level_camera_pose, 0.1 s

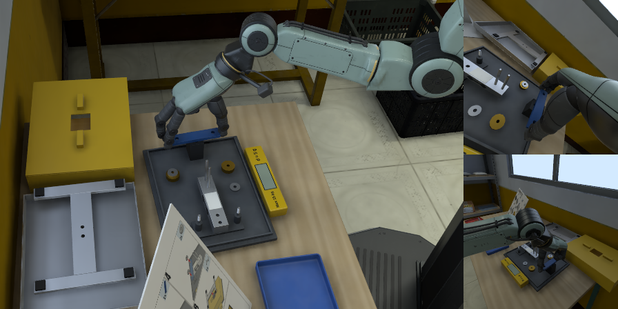R -10 875 848, 0 100 0, -96 0 -28, 103, tips 19 -4 149, 31 119 151, 8 118 150, -13 48 75. Base. Camera 951, 6 74 67, 100 -8 0
R497719462500600500404500472103t500500500i500500500m500500500r500500500 B500500500

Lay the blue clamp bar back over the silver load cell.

R497715462500600500404500472088t500516502i500493501m500491500r500500497
